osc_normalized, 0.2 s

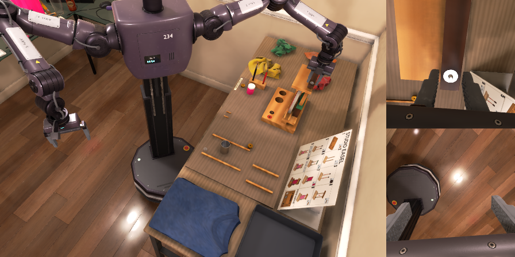R 321 -400 1159, 0 0 -100, 0 -100 0, 110. L 248 737 1122, 0 0 -100, 73 68 0, 32. Base. Camera 999 -154 2000, -57 21 -80, 30 95 3

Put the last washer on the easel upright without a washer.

[0.000, 0.002, 0.001, 0.000, 0.000, 0.000, -1.00, 0.006, -0.073, 0.064, 0.000, 0.000, 0.000, 0.42, 0.000, 0.000, 0.000]
